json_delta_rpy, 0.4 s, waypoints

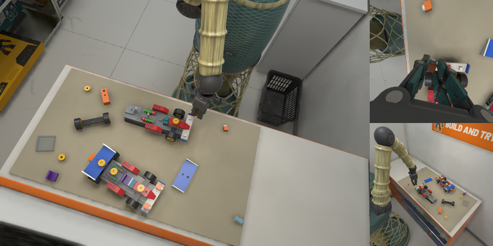R 515 -62 137, -1 0 -100, 96 -27 -1, 19. Base. Camera 1020 -96 1083, -42 -1 -91, -26 96 11

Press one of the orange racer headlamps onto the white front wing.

{"arm": {"position": {"x": 67.8, "y": -21.4, "z": -2.4}, "rotation": {"roll": -0.1, "pitch": -0.3, "yaw": 10.8}, "grip": 0.00}}
